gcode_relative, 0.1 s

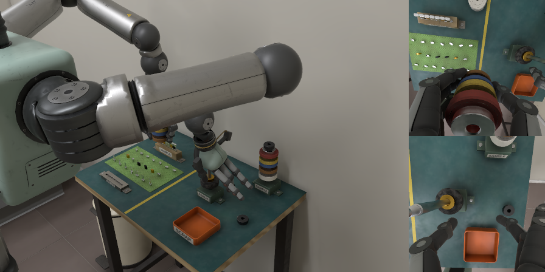R 484 -153 850, 22 -1 -98, 8 -100 3, 69, tips 0 -44 145, 23 101 131, 0 43 147, -23 102 129. L 476 61 938, -1 0 -100, 0 -100 0, 51, tips 0 33 145, 23 -26 146, 0 -36 147, -23 -27 146. Base. Camera -189 -775 1530, 62 61 -50, 68 -73 -5

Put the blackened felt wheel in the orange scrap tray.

T1 G91 G1 X0.6 Y12.6 Z4.0 A-0.1 B-1.7 C-3.4 S69.7
T2 G91 G1 X-6.3 Y23.3 Z0.2 A0.0 B0.0 C0.0 S36.6
